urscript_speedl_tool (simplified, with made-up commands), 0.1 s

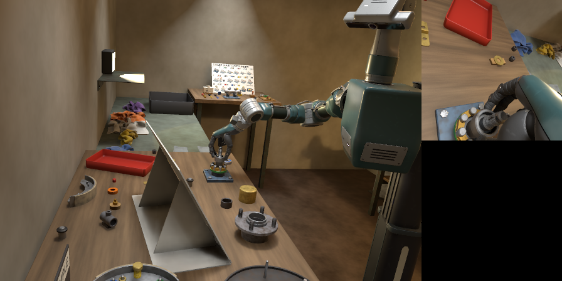R 75 462 1314, -1 100 -4, -86 1 51, 34, tips 15 21 125, 23 71 125, 6 70 124, -10 43 56, -22 42 51. Base. Camera 555, 2 29 96, 100 -8 0

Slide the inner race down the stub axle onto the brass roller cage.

speedl(in_tool([0.003, 0.000, 0.045, 0.00, 0.00, 0.00]), a=5)
rq_move(204)
set_thumb([0.000, 0.000, 0.000])
set_index([0.000, 0.000, 0.000])
set_middle([0.000, 0.000, 0.000])
set_ring([0.000, 0.000, 0.000])
set_little([0.000, 0.000, 0.000])
set_base([0.000, 0.000, 0.00])
